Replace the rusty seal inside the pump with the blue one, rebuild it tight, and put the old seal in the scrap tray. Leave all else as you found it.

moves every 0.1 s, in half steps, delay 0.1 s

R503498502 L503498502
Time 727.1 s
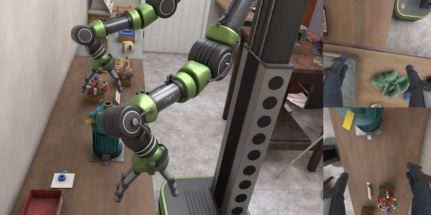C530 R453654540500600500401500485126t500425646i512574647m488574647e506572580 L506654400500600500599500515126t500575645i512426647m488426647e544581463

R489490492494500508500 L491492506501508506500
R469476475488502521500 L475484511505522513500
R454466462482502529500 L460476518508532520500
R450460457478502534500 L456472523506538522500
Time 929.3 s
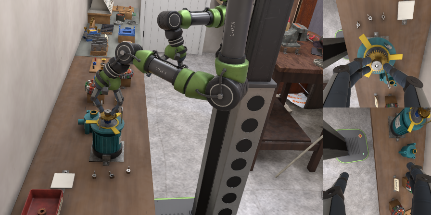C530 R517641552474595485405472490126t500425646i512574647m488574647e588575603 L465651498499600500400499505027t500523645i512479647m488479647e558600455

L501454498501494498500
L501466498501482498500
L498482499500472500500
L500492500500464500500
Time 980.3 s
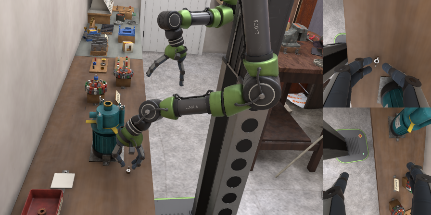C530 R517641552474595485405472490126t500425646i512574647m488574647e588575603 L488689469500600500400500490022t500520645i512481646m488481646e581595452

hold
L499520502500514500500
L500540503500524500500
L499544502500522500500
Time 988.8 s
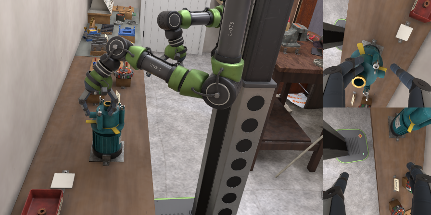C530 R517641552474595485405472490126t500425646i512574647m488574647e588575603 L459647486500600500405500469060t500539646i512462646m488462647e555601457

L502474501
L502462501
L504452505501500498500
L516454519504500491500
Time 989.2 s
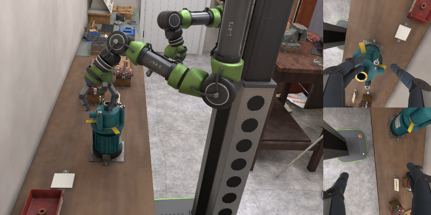C530 R517641552474595485405472490126t500425646i512574647m488574647e588575603 L460641486500600500405500469060t500539646i512462646m488462647e554601457

L529464535507500483500
L538476550509500477500
L540486553507500476500
L529494538506500482500
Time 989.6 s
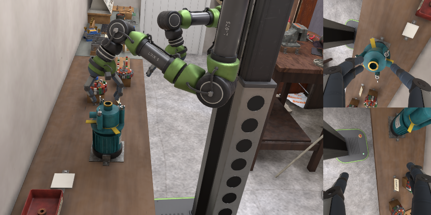C530 R517641552474595485405472490126t500425646i512574647m488574647e588575603 L465635493510599504406511469060t500539646i512462646m488462647e551601459

hold
hold
hold
hold
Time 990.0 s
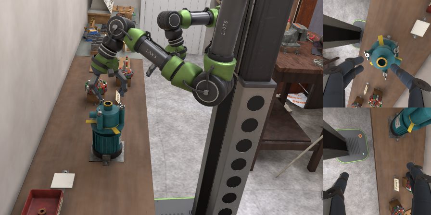C530 R517641552474595485405472490126t500425646i512574647m488574647e588575603 L468635497516599506406517469060t500539646i512462646m488462647e548601460

hold
Lt500504500i500496500m500496500
Lt500513500i500487500m500487500
Lt500520500i500480500m500480500
Lt500525500i500476500m500475499
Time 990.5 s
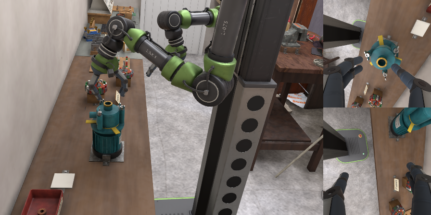C530 R517641552474595485405472490126t500425646i512574647m488574647e588575603 L468635497516599506406517469069t500544646i512458647m488457647e548601460

Lt500524500i500475500m500480500
Lm500485499
Lt500508499m500491499
hold
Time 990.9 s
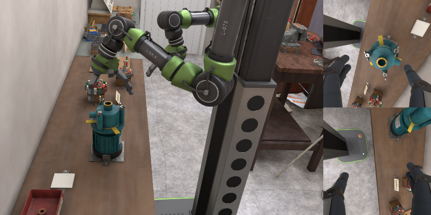C530 R517641552474595485405472490126t500425646i512574647m488574647e588575603 L468635497516599506406517469126t500573646i512427647m488431647e548601460

Lm500498500
L507500497
L531502488
L557506475
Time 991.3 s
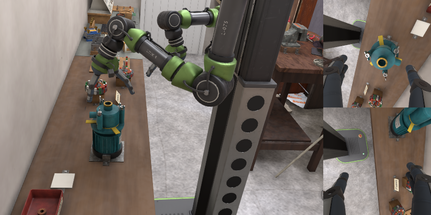C530 R517641552474595485405472490126t500425646i512574647m488574647e588575603 L468635496516599506406517469126t500575645i512426647m488426646e549601460

L571514470
L570520471
L547528482
L524534490
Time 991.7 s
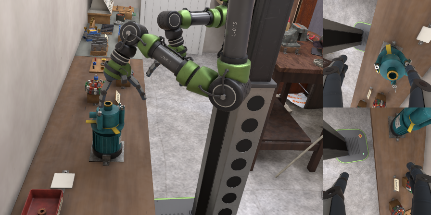C530 R517641552474595485405472490126t500425646i512574647m488574647e588575603 L480638492516599506406517469126t500575645i512426647m488426647e559600454

L505534496
L497528498
L490516490
L485508480
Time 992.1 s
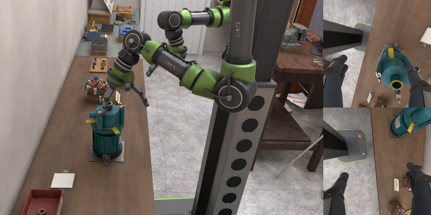C530 R517641552474595485405472490126t500425646i512574647m488574647e588575603 L481643491516599506407517469126t500575645i512426647m488426647e563599452

L479502478
L476500483500500500500
L473498493
L470498503
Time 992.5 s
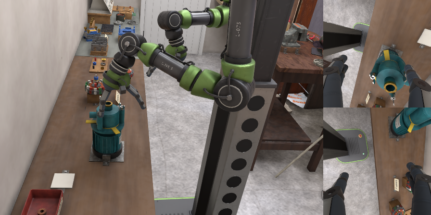C530 R517641552473595485405472490126t500425646i512574647m488574647e588575603 L478644488517598506407518469126t500572647i512426647m488426647e563600453

L477500515t500504499
L482500522t500504498
L490500517t500504498
L495498511
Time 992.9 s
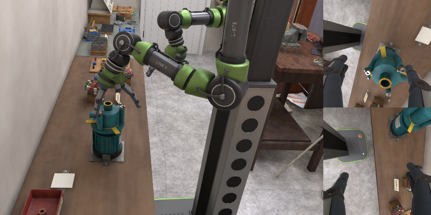C530 R517641552474595485405472490126t500425646i512574647m488574647e588575603 L474644490517598506407518469126t500575646i512426647m488426647e558600455

hold
hold
hold
L501498513
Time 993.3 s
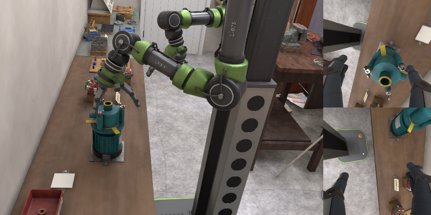C530 R517641552474595485405472490126t500425646i512574647m488574647e588575603 L474644490517598506407518469126t500577645i512426647m488426647e557600456

L503498524t500499500
L508500530
L513500529t500498501
L521500522t500497502
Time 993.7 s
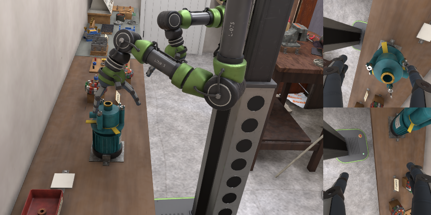C530 R517641551474595485405472490126t500425646i512574647m488574647e588575603 L474644494516599506407517468126t500578644i512426647m488426647e556600456

L526500516t500496502
L529500504t500495503
L528500495t500494503
L526500484
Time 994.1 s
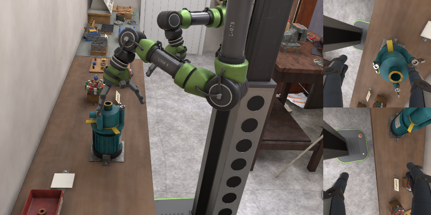C530 R517641552474595485405472490126t500425646i512574647m488574647e588575603 L478644496516599506406517469126t500578645i512426647m488426647e558600454

L519500477t500495502
L511500471t500496501
L503500468t500497501
L494500467t500499500
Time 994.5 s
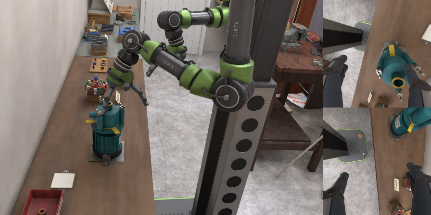C530 R517641552474595485405472490126t500425646i512574647m488574647e588575603 L481644493516598506406517470126t500572647i512426647m488426647e562600452

L488500469t500501499
L480500476t500503499
L476500483t500505498
L475500494t500506498
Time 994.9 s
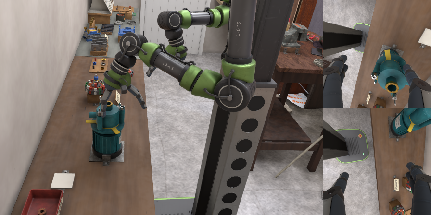C530 R517641552473595485405472490126t500425646i512574647m488574647e588575603 L479644488517598506406518469126t500570648i512426647m488426647e563600453

L475500504t500507497
L477500515t500507497
L481500523
L489498529t500505498
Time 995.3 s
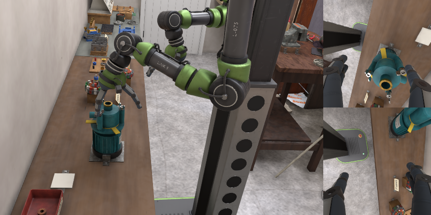C530 R517641552474595485405472490126t500425646i512574647m488574647e588575603 L475644489517598506407518469126t500574646i512426647m488426647e560600455

L497498532
L506498533
L512500531
L520500524t500498501
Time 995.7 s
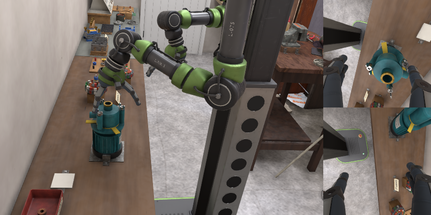C530 R517641551474595485405472490126t500425646i512574647m488574647e588575603 L474644493516599506407517468126t500579644i512426647m488426647e556600456

L526500516t500496502
L528500505t500495502
L528500495t500494503
L523500485t500493503
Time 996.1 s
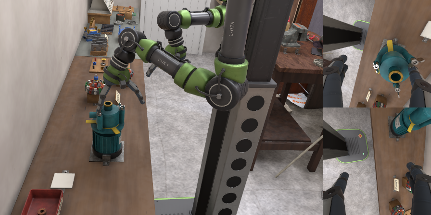C530 R517641552474595485405472490126t500425646i512574647m488574647e588575603 L477644497516599506406517469126t500580643i512426647m488426647e558600454

L521502478
L514502470t500494502
L507502463
L496500465t500499501
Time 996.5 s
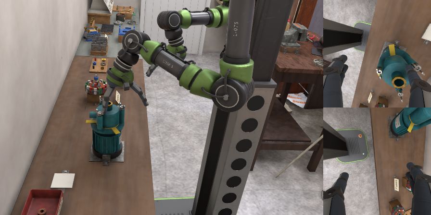C530 R517641552474595485405472490126t500425646i512574647m488574647e588575603 L481644493516599506406517470126t500573646i512426647m488426647e562600452

L488500469t500502500
L480500476t500504499
L476500483t500505498
L473500493
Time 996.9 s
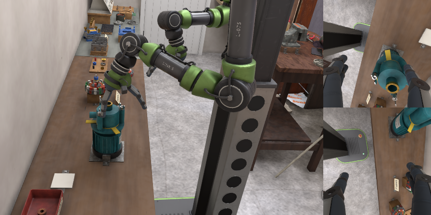C530 R517641552473595485405472490126t500425646i512574647m488574647e588575603 L479644488517598506406518469126t500571648i512426647m488426647e563600453

L473498503t500506497
L476498513t500506497
L482498522t500506497
L489500529
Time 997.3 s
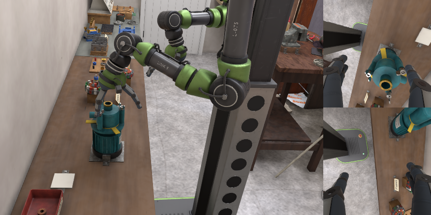C530 R517641552474595485405472490126t500425646i512574647m488574647e588575603 L475644489517598506407518469126t500575646i512426647m488426647e560600455

L497500532
L504500532
L512500531
L519500526t500498501
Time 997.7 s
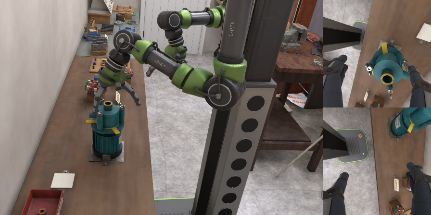C530 R517641551474595485405472490126t500425646i512574647m488574647e588575603 L474644493516599505407517468126t500579643i512426647m488426647e556600456

L524500517t500496502
L527500507t500495503
L527500497t500494503
L525500486t500493503
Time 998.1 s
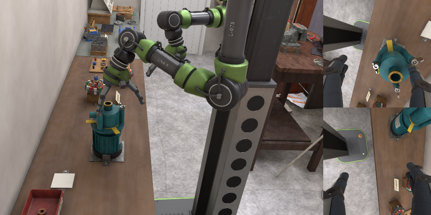C530 R517641552474595485405472490126t500425646i512574647m488574647e588575603 L478644497516599506406517469126t500580643i512426647m488426647e558600454

L521500478t500493503
L514500470t500494502
L508500464
L498502464
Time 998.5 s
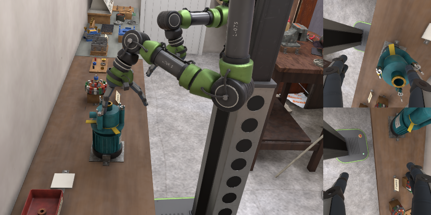C530 R517641552474595485405472490126t500425646i512574647m488574647e588575603 L481644493516598506406517470126t500573646i512426647m488426647e561600452

L489500467t500502500
L481500474t500504499
L477500481t500505498
L476500493t500505498
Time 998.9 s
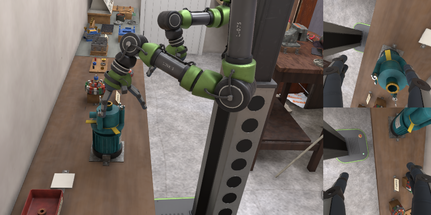C530 R517641552473595485405472490126t500425646i512574647m488574647e588575603 L479644488517598506406518469126t500571647i512426647m488426647e563600453

L478500499t500506497
L481498506t500507497
L484498508t500507497
L486498512t500507497
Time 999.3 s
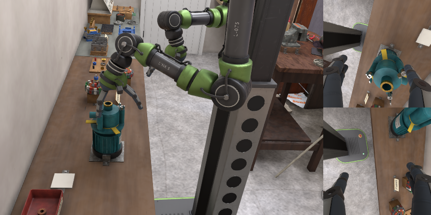C530 R517641552474595485405472490126t500425646i512574647m488574647e588575603 L476644488517598506407518469126t500572647i512426647m488426647e561600454

L487498515t500507497
L489498519t500507497
L490498520t500507497
Lt500507497
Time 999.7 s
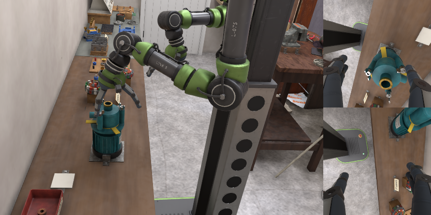C530 R517641551473595485405472490126t500425646i512574647m488574647e588575603 L475644489517598505407518468126t500575646i512426647m488426647e558600455

hold
Lt500504498
hold
hold
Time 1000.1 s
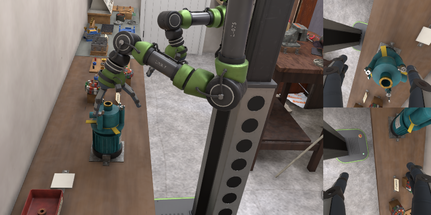C530 R517641551473595485405472490126t500425646i512574647m488574647e588575603 L475644490517598505407518467126t500577645i512426647m488426647e557600456

L496496499t500502499
L497490490
L500470493t500501499
L509452501t500499500
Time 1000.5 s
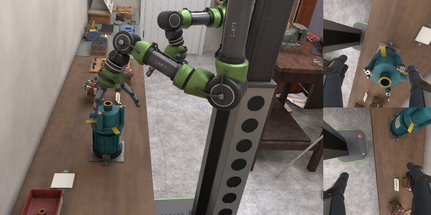C530 R517641552474595485405472490126t500425646i512574647m488574647e588575603 L474643489517598506407518468126t500579644i512426647m488426647e558600456

L534456524t500497501
L560474547500502500500
L579490561t500498501
L580500564
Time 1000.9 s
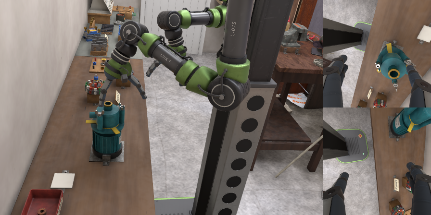C530 R517641552474595485405472490126t500425646i512574647m488574647e588575603 L481637495516599505406517469126t500576645i512426647m488426647e559600454

L561516549
L535532530
L515540513
L505534506
